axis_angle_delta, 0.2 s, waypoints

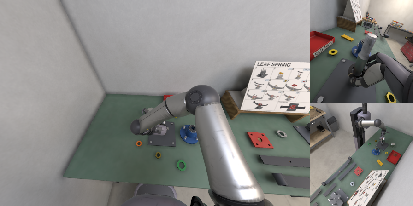R 431 -17 81, 52 -11 -85, -20 -98 0, 27, tips 13 12 105, 13 65 105, 5 37 53, -9 35 48. Base. Head 4 49. Camera 130 5 645, 66 5 -75, 7 -100 0

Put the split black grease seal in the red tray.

position: 0.0 -0.1 4.7; rotation: 0.00 0.01 1.00 4.5; gripper: 1.1; thumb: 0.1 1.4 -0.2; index: 0.1 -1.5 -0.3; middle: 0.0 0.0 0.0; ring: 0.0 -0.1 0.0
base: 0.0 0.0 0.0
